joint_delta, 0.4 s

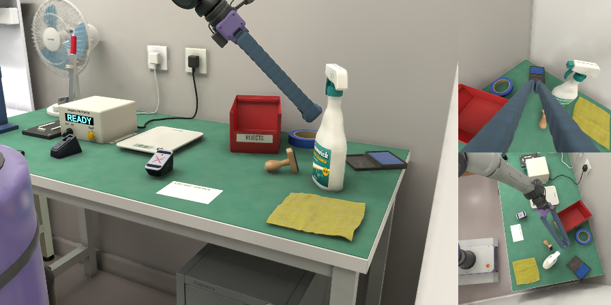R joints -14 48 100 -78 41 -48, 907 -50 944, 43 -56 -71, -78 -62 1, 0. Torso joints 211. Camera -116 -460 1203, 80 50 -33, 54 -84 1

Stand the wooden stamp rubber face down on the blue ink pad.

R404577471526683643548
